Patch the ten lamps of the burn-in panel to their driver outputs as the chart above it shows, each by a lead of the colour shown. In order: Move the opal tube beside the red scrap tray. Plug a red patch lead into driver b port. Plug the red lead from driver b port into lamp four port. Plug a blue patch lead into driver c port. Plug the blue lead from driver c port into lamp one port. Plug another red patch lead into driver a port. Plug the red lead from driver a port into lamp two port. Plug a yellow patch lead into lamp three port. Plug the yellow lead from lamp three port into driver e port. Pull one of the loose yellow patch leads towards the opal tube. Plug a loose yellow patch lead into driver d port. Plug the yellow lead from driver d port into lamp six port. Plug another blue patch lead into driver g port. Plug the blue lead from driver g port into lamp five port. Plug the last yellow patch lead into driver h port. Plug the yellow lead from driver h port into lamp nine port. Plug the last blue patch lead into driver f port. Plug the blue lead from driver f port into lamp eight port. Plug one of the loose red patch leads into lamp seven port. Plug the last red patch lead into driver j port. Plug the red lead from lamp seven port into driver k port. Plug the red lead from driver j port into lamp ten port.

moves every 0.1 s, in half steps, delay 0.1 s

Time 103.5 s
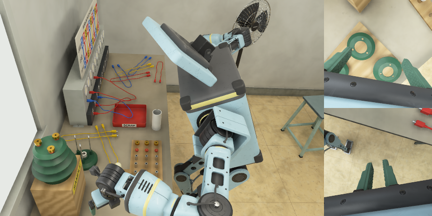C539 R541754638479597488449500586021e616666618 L460727392487597521584500554110e540678356

B500496500
B500493500
B500490500
B500487500
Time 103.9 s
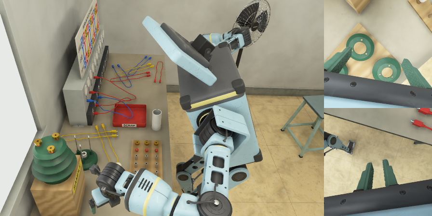C539 R541754640480597488449500586021e616666620 L460727394487597521584500554110e540678358

B500484500
B500481500
B500478500
B500476500
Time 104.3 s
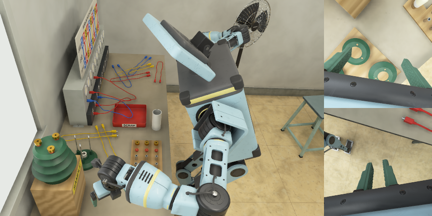C539 R541754647480597488449500586021e616666626 L460727401487597521584500554110e540678364

B499474500
B499472500
B500470500
B500468500
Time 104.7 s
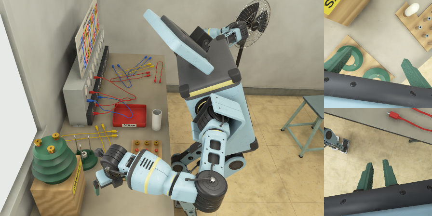C539 R541754657480597488449500586021e617666638 L460727411487597521584500554110e540678376

B500466500
B500464500
B500463500
B500463500
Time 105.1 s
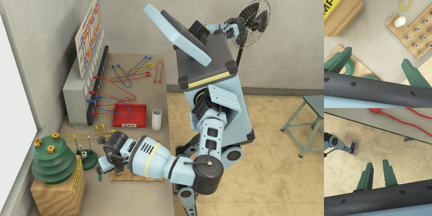C539 R541754672480597488449500586021e616666653 L460727426487597521584500554110e540678391

B499462500
B499462500
B500461500
B500461500
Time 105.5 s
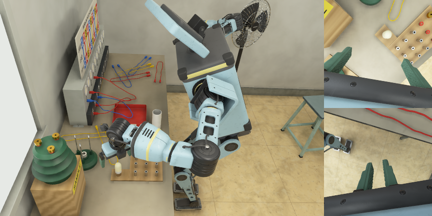C539 R541754691479597488449500586021e616666670 L460727445487597521584500554110e540678408

B500461500
B500462500
B500463500
B499463500
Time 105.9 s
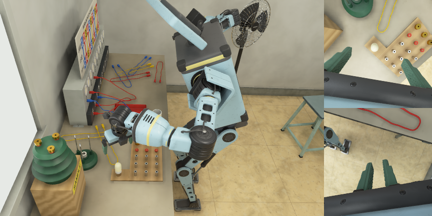C539 R541754708480597488449500586021e616666687 L460727463487597520584500554110e540678425

B499464500
B500466501
B500468501
B500469500
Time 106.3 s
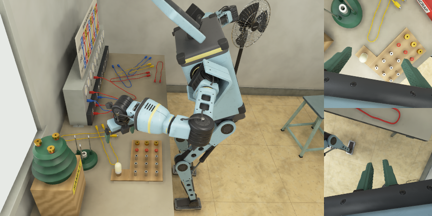C539 R541754724479597488449500586021e616666703 L460727478487597520584500554110e540678441

B500471499
B500473500
B500475500
B500478500
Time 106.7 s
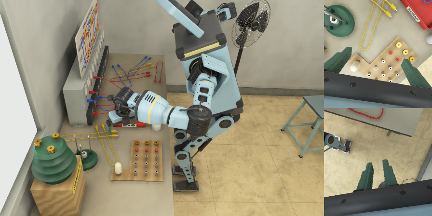C539 R541754735480597488449500586021e616666716 L460727489487597520584500554110e540678454

B499481500
B499483500
B500485500
B500488500
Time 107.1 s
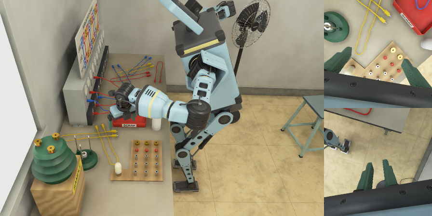C539 R541754745479597488449500586021e616666725 L460727499487597520584500554110e540678462

B500492500
B500495500
hold
hold
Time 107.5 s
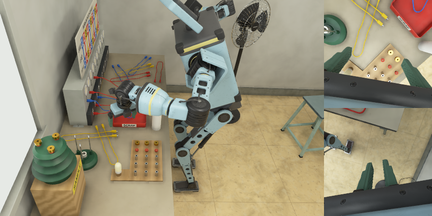C539 R541754748480597488449500586021e616666729 L460727502487597520584500554110e540678466

L495510510501512502460
L488522522504524502460
L481530530506538501460
L477534535507550503460
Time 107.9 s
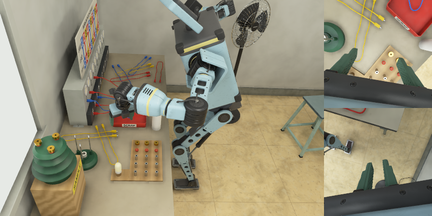C539 R541754748480597488449500586021e616666729 L458730505489596524590500543080e538677467

L480534536508556502460
L483532534510556501464
L485530533509556499500
L484528531507556500500e444498523
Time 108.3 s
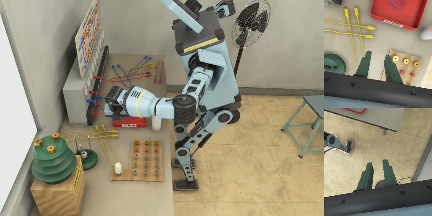C539 R541754748480597488449500586021e616666729 L454738513500595532600500502023e528677470

L485528528507554500500e448496526
L486526527509554499500
L488526526508556497500
L490530525507556496500
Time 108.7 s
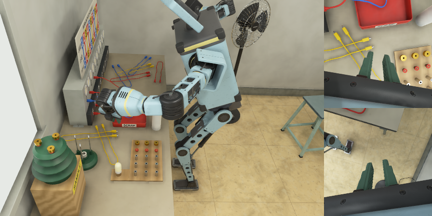C539 R541754748480597488449500586021e616666729 L451744519515593534592500461022e515677475

L485526526507556496500
L485528526507556496500e437512546
L487530525506556494500e442510550
L486530523504554495500e444516554
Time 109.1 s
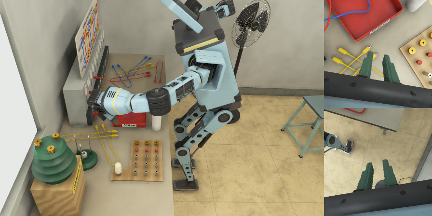C539 R541754748480597488449500586021e616666729 L448750525532590529567500426022e502681484

L484532524504554495500e445518560
L486542523503554493500
L485540521503548493500
L489540516501540494500
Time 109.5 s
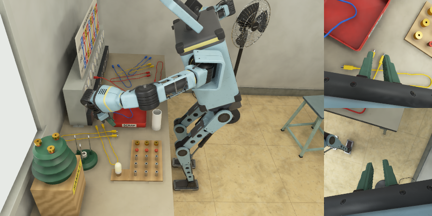C539 R541754748480597488449500586021e616666729 L444758530546588515532500405022e490685497

L493536511501524497500
L496532505500510500500
L498520501
hold
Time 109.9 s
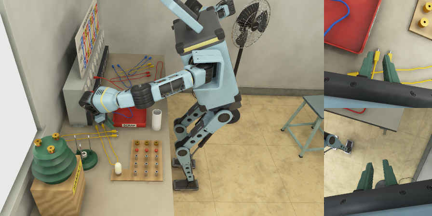C539 R541754748480597488449500586021e616666729 L443765532550586508516500401022e484691506

hold
L503514501
L506528501500502500500
L507534500
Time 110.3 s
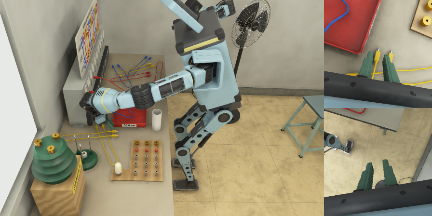C539 R541754748480597488449500586021e616666729 L443768532549587508516500401022e484692506

L502530499500502500500
L502524499e495506508
L501514502
L500506500
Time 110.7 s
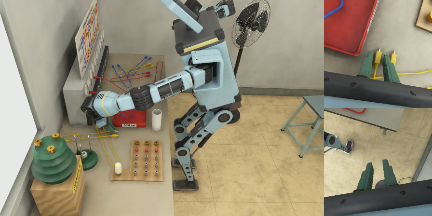C539 R541754748480597488449500586021e616666729 L444774532550586507515500401022e484695508

hold
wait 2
L500500500500500500478
hold
hold
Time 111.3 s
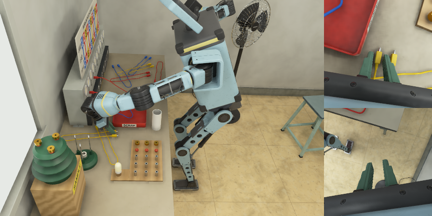C539 R541754748480597488449500586021e616666729 L444774532550587507515500401015e484695508

hold
hold
hold
L504478500500494500500
L513456502500486500500
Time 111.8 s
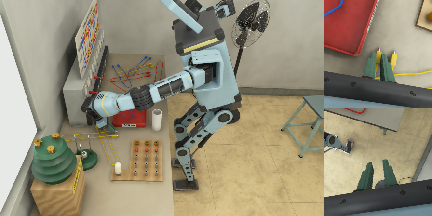C539 R541754748480597488449500586021e616666729 L444774532550587507515500401011e484695508

L528446504500470500500
L543448509499454498500
L538452523499446498500e546470438
L525460541502444499500e535474455
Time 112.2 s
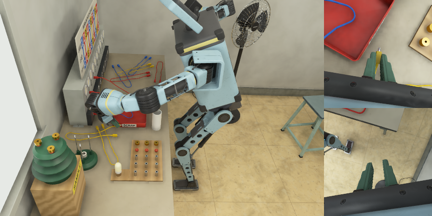C539 R541754748479597488449500586021e616667729 L451762534546587520541499409011e491689497

L509468553502444499500
L498476558502444499500
L488480557502444499500
L486486553502444499500
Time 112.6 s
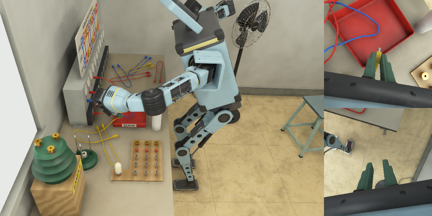C539 R541754748479597488449500586021e616667728 L452756545533586538575500434011e497685489

L483486553500444500500e509488492
L481486552500444500500e507484493
L480488550500444500500e506486494
L482490547500442500500e506486494
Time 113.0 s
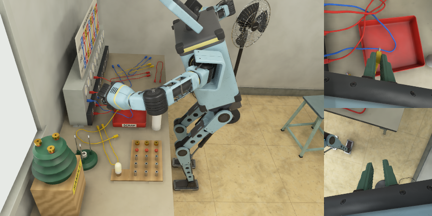C539 R541754748480597488449500586021e616666729 L448753557515586549596500471011e499683487

L479486546501442502500e503480498
L481488545500444500500e496478505
L481488545500444500500e490472511
L481488542500444500500
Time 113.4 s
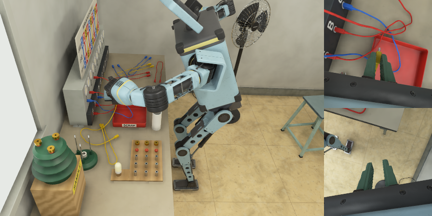C539 R541754748479597488449500586021e616666729 L444750566495586551600500509011e499679487

L481486542501446502500
L482490539501448502500
L484490538500448500500e479500523
L484488538500448500500e477524524
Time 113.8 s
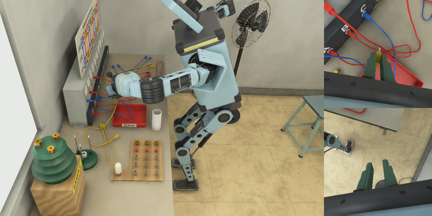C539 R541754748480597488449500586021e616666729 L439747576472585545586501552011e495672492

L482488539501446502500e470520535
L480484543501444502500
L479486546500444500500
L477486547501442502500
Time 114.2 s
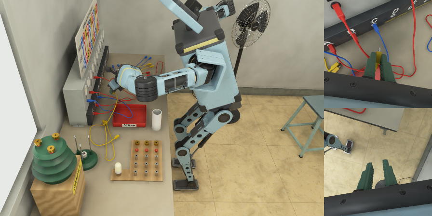C539 R541754748480597488449500586021e616666729 L436745584458585533562500578011e488676499

L473488547501442502500
L467488549499444503500e457500590
L461492543499448503500e464498590
L456498532501456502500e475500577
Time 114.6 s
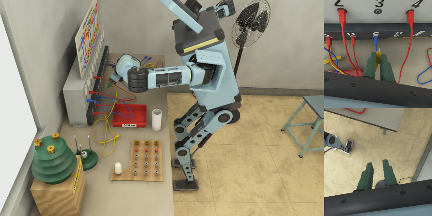C539 R541754748480597488449500586021e616666729 L429742596447584510519500598011e479676516

L455504519500468500500e484506557
L462508507500484500500
L473504502500494500500
L488502500
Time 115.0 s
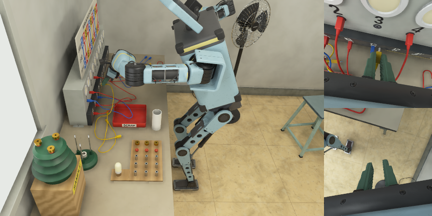C539 R541754748480597488449500586021e616666729 L420743599446584499499500600011e474678529

hold
hold
L488494491501500502500
L475492483502498503500
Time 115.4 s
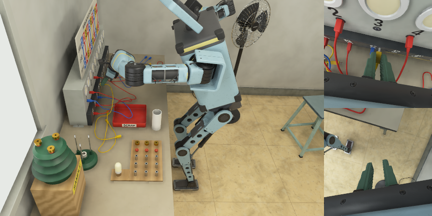C539 R541754748480597488449500586021e616666729 L419743599446584499499500600011e474678530

L471492483
L470496490
L476498496
L483500499
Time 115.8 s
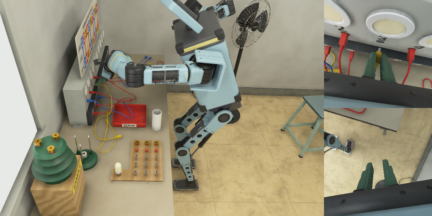C539 R541754748480597488449500586021e616666729 L412742596445584499498499600011e474678529

L484500501
L484500501
L484500501
L485500502501500502500
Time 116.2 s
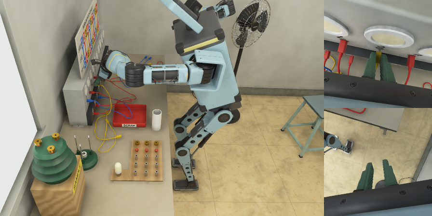C539 R541754748479597488449500586021e616666729 L409742596445584499498500600011e474679530

L482500502e498496508
L480500503
hold
hold
